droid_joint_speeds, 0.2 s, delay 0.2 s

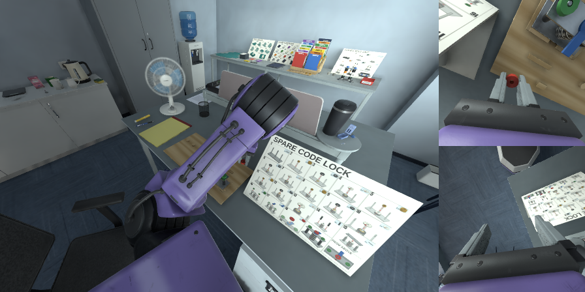R joints 152 27 59 75 12 -136 92, 461 -165 461, 0 0 -100, 0 100 0, 94. L joints 133 -6 -34 101 55 -54 -8, 477 420 77, 0 0 -100, -49 87 0, 26. Torso joints 654. Base. Head 56 42. Camera 97 69 627, 42 62 -67, 83 -56 0

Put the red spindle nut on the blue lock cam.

[0.00, 0.01, 0.00, 0.00, 0.01, -0.01, 0.00, 0.00, 0.27, -0.27, -0.32, 0.57, 0.27, -0.11, 0.96, 0.99, -0.002, 0.000, 0.000, 0.00, 0.00, 0.00]
